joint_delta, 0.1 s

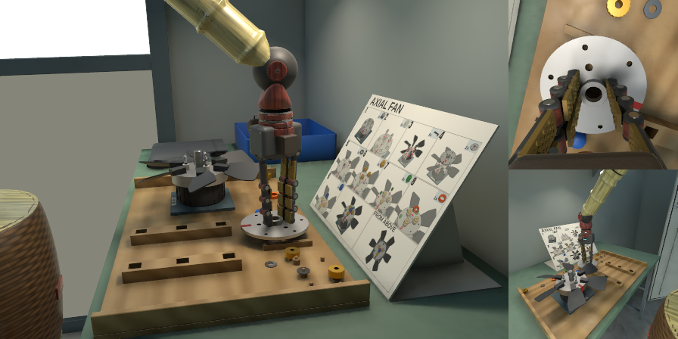R joints 12 23 29 80 0 48 59, 648 -130 62, 0 -1 -100, -94 -33 1, 31. Torso joints 146. Base. Camera 416 -909 387, 23 93 -28, 97 -24 -3

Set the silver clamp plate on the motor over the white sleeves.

R491470489512501529508492
